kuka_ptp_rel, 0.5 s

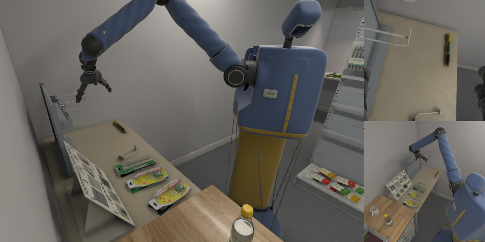R joints -11 137 -41 93 -65 23 -65, 306 -1019 1221, -43 -36 -83, -82 54 19, 152, tips 0 -92 177, 15 90 178, -15 90 178. Torso joints 749. Base. Camera 1246 -245 1582, -87 -23 -43, -26 96 2

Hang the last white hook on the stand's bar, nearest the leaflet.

PTP_REL {A1 12.82, A2 -4.73, A3 -5.32, A4 3.86, A5 3.74, A6 9.46, A7 -3.34}
